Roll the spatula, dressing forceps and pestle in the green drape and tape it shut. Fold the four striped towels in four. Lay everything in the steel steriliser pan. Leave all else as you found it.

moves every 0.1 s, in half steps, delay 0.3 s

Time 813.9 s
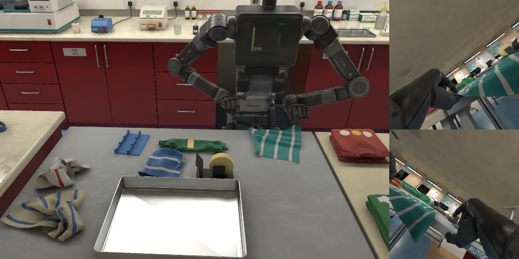C530 R549673571514550414508413451027t515518624i515576625m507543575r490540566l479540559e482647671 L612675557496547412502588547000t516460624i517446625m507455563r490457556l478458551e689649602

hold
hold
hold
hold
hold
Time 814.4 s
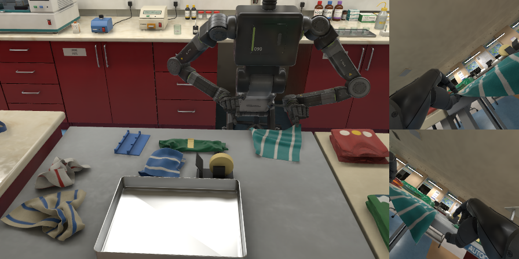C530 R549673571514550415509413451027t515518624i515576625m507543575r490540566l479540559e481646671 L612675557496547412502588547000t516460624i517446625m507455563r490457556l478458551e689649602

hold
hold
hold
R503500499500498500500 L500500500498500499500
R507502504498494499500 L502498501498502499500
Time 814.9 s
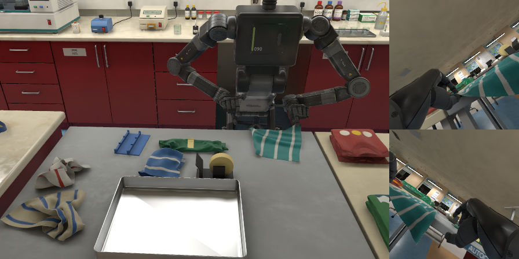C530 R549673571514550415509413451027t515518624i515576625m507543575r490540566l479540559e481647671 L612675557496547412502588547000t516460624i517446625m507455563r490457556l478458551e689649602

R510504506498490499500 L502498504497504501500
R513504510498488499500 L503496506497506501500
R518506513497486498500 L502496508497506501500
R523506516495482497500 L504496509497508501500
R526508515494480499500 L503496511496508500500
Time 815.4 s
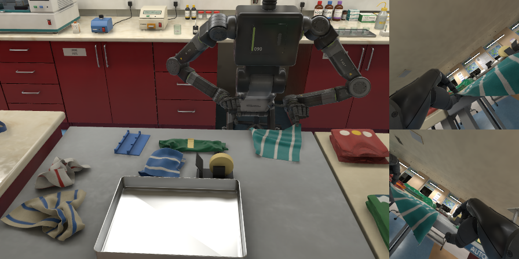C530 R550673572518549415510413452027t515518624i515576625m507543575r490540566l479540559e480646670 L612674558495546411503589546000t516460624i517446625m507455563r490457556l478458551e689649603

R527506513494480499500 L501496510496510500500
R528508511497480498500 L501496510496510500500
R528506511497480498500 L504496509495508501500
R529506510495480497500 L504498509495508501500e507490495
R529506510495480497500 L502498508497510501500
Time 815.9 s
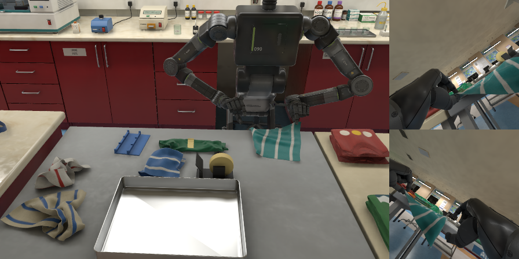C530 R557675576532545416516411458027t515518624i515576625m507543575r490540566l479540559e476645665 L612673561488543410506590543000t516460624i517446624m507455563r490457556l478458551e692647603

R530506508495480497500 L502496508497510501500
R532508509495480497500 L501498510497508501500
R532508509495480497500 L501498510497508501500
R534506508496480495500 L501498510497510501500
R535506507496482495500 L502498508496510502500
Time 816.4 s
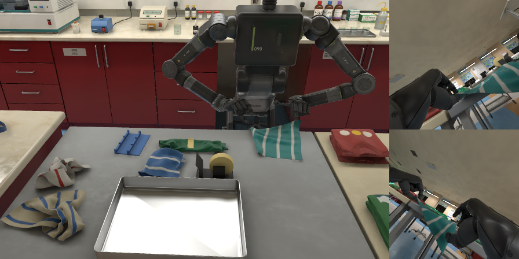C530 R564676579546540421520409465027t515518624i515576625m507543575r490540566l479540559e475646659 L613673564481540410508592539000t516460624i517446624m507455563r490457556l478458551e695644603

R536506505496482495500 L503498506495510501500
R536506505495480497500 L500498507496510500500
R536506505495480497500 L500498507497510501500
R533506503496482495500 L500500507497508501500
R529504503498486496500 L501500505497506501500
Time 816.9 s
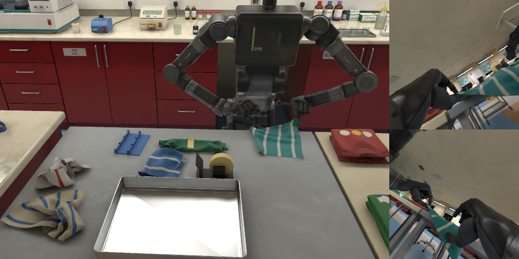C530 R574678582560535428522406473027t515518624i515576625m507543575r490540566l479540559e476650653 L613672566474536411510593535000t516460624i517446624m507455563r490457556l478458551e697642604

R522502501497488498500 L501498503497504501500
R516502500498492499500 L502498501499504502500
hold
hold
L498500499
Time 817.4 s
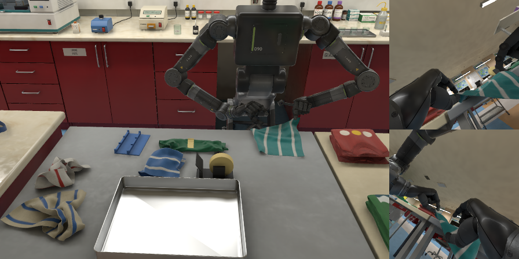C530 R581679583569531435523405479027t515518624i515576625m507543575r490540566l479540559e478653646 L613672568468534411512594532000t516460624i517446624m507455563r490457556l478458551e698641604

hold
hold
hold
hold
hold
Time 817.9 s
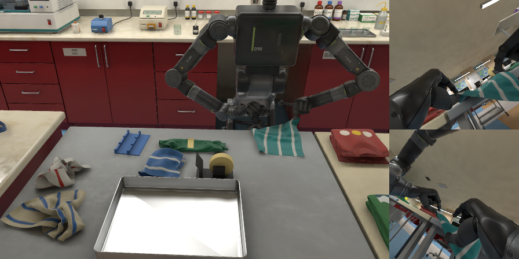C530 R582679583570531436523405479027t515518624i515576625m507543575r490540566l479540559e479653645 L613672568467534412512594532000t516460624i517446624m507455563r490457556l478458551e699641604

hold
hold
hold
hold
hold
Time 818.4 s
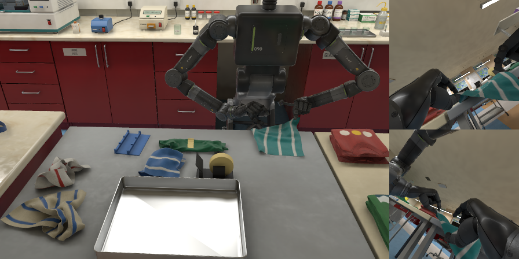C530 R582679583570531436523405479027t515518624i515576625m507543575r490540566l479540559e479653645 L613672568468534412512594532000t516460624i517446624m507455563r490457556l478458551e699641604

hold
R503502495500502500500e504506493
R509506489498504499500
R514512483498506499500
R517514478499508497500
R520516473499512497500
R523516467498514496500
R525512464497516498500
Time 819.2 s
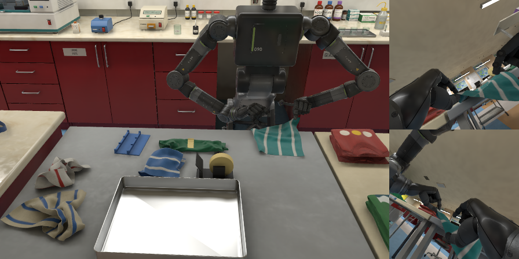C530 R584681581568530433522405479027t515518624i515576625m507543575r490540566l479540559e481655644 L613672568468534412512594532000t516460624i517446624m507455563r490457556l478458551e699641604

R527506460498516499500
R527500460498516499500
R526496462498516499500
R522494466498514499500
R519494472500510500500
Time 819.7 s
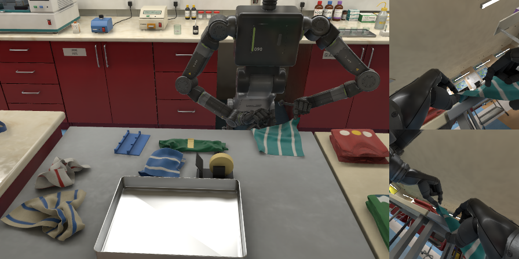C530 R590684572560527425517404479027t515518624i515576625m507543575r490540566l479540559e492662645 L613672568468534412512594532000t516460624i517446624m507455563r490457556l478458551e699641604

R513492477500508500500
R510492483501506498500t500502500i500498500
R503492490t500505500i500496500m500500499r500500499
R500492496t500503500i500498500m499500500r500501500
R498490499i500499500r500501500
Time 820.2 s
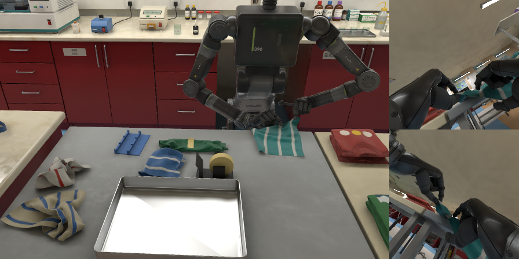C530 R594682565553526419514403478027t515518624i515576625m507543575r490540566l479540559e501667645 L613672568468534412512594532000t516460624i517446624m507455563r490457556l478458551e699641604

R498490499t500505499i500494499m500500499r500500499l500500499
R497490501t500504500i500496500m500501500r500499500l500500501
R497492501t500506500i500494500
R497494501t500502501i500497501m500500501r500500501
R497496501t500505500i500496500
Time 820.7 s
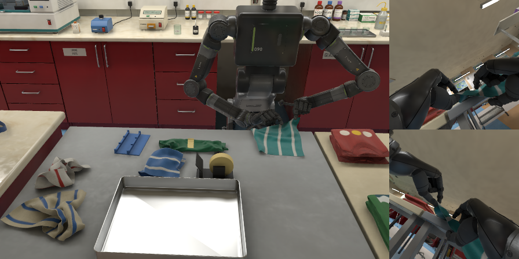C530 R595680565552526419514403478018t515524624i515570625m506543574r490541565l479540559e502667646 L613672568467534412512594532000t516460624i517446624m507455563r490457556l478458551e699641604

R497498501i500495500
R497498501t500504500i500494500
Rt500503500i500495500
Rt500503500i500496500
R500500500i500499500
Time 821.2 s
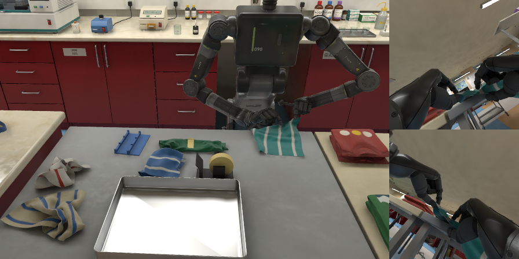C530 R594679565552526419514403478009t515530624i516564626m506543574r490540566l479540560e502667646 L613672568467534412512594532000t516460624i517446624m507455563r490457556l478458551e699641604

Rt500504499i501494499m500500499r500500499l500500499
Rt501509497i502489496m500500497r500500497l500500497
Rt501512496i502487495l501500497
Rm500500497r500500497
Ri501493498m500500497r500500497l501501498
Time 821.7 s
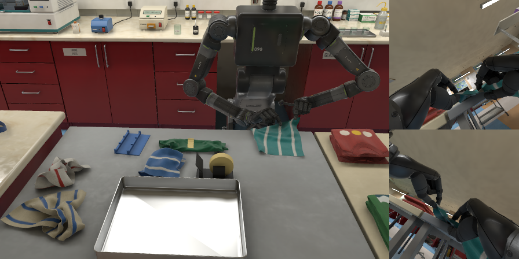C530 R594679565552526419514403478001t515535624i516557625m506543574r490540566l479540559e502667647 L613672568467534412512594532000t516460624i517446624m507455563r490457556l478458551e699641604

Rm500500497r500500497l500500498
Rm500500497r500500497l500500498
Rt501507498i501494498m500500497r500500497l500500498
R496498500t500505499i500496499m500500497l500501498
R493498500500502500500t500503500i500498500m500500497r500501498l500501498
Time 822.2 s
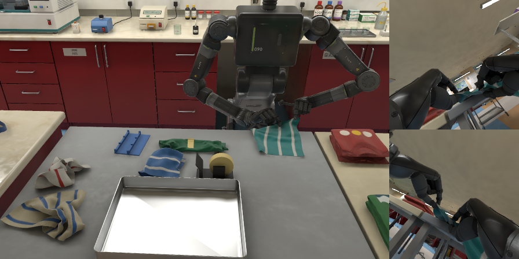C530 R595679566552526419514403478000t515538623i517552624m506544569r490540561l479540555e502667647 L613672568467534412512594532000t516460624i517446624m507455563r490457556l478458551e699641604

R488498500500504500500t500502500i500499500m500501498
R486498501500506500500t500501500m500501500r499502500
R480498502500506500500i500499500m500500502r499501502l500500501
R476498502500506500500t501500500i500501500m500499503r500500503l500499503
R473498503500508500500m500499504r500499503
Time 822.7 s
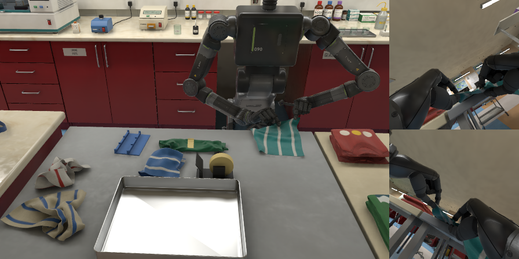C530 R593679566550526418513403478000t515538623i517553625m506545565r490541558l479541553e501666648 L613672568467534412512594532000t516460624i517446624m507455563r490457556l478458551e699641604

R473498503500508500500r500499503l501499503
R472496505500510500500t500499500m500500503e490492513
R472496505500510500500r500500502
R474496506500508500500m500500502l500500501
R475498504500508500500r500500501l500500501
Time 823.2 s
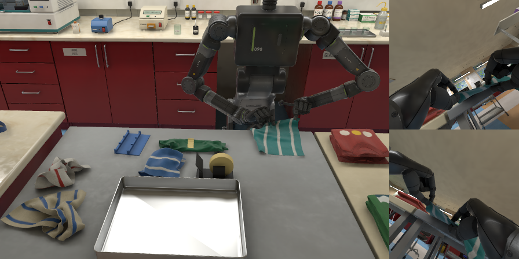C530 R587679567546526415512403477000t516537624i517554625m506544570r490541562l479540556e500665651 L613672568467534412512594532000t516460624i517446624m507455563r490457556l478458551e699641604

R476498505500508500500i500501501m500500501r500500501l500500501
R479498504500508500500t499498501i499505501m500500502r500500502l500500502
R482498503500506500500m500500502
Rm500500502
R496500500
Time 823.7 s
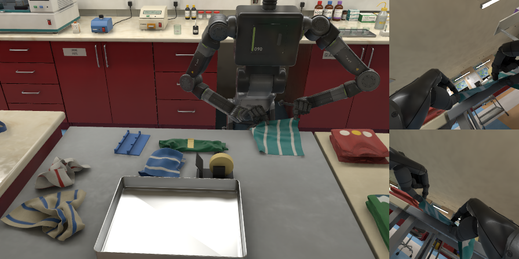C530 R580678568539526412511403476000t516536624i516556626m506543572r490541564l479539558e497663656 L613672568467534412512594532000t516460624i517446624m507455563r490457556l478458551e699641604

hold
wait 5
R496500500
R493500500500502500500
R488500500502506501500
R486498501502508501500
